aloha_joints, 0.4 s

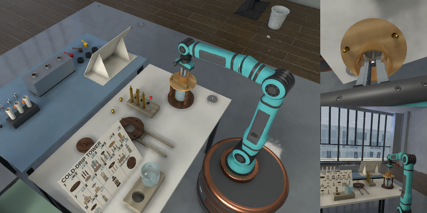R joints 8 -4 104 0 79 89, 614 -77 231, 0 0 -100, 99 -12 0, 13. Base. Camera 39 1045 1340, 37 -55 -75, -82 -58 2
[0.137, -0.062, 1.823, -0.003, 1.375, 1.554, 0.11, 0.000, 0.000, 0.000]

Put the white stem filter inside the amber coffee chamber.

[0.136, -0.063, 1.813, -0.003, 1.387, 1.554, 0.25, 0.000, 0.000, 0.000]
